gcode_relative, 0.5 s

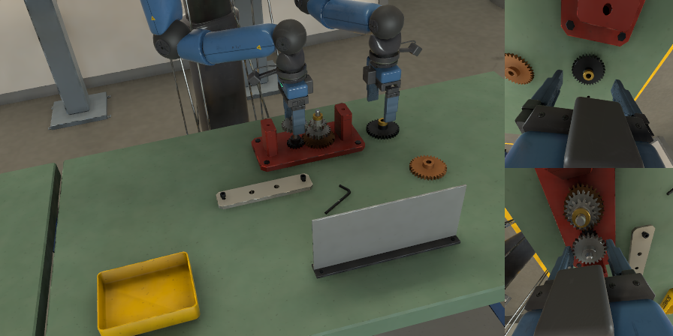R 369 -22 86, 1 0 -100, 95 -30 0, 63. L 436 194 78, 0 0 -100, -96 30 0, 94. Base. Camera 1275 -585 807, -70 34 -63, 50 86 -10

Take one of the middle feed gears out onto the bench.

T1 G91 G1 X0.0 Y-0.3 Z34.4 A0.0 B0.0 C0.0 S52.8
T2 G91 G1 X-3.2 Y-9.9 Z49.7 A0.0 B-0.2 C0.1 S78.6
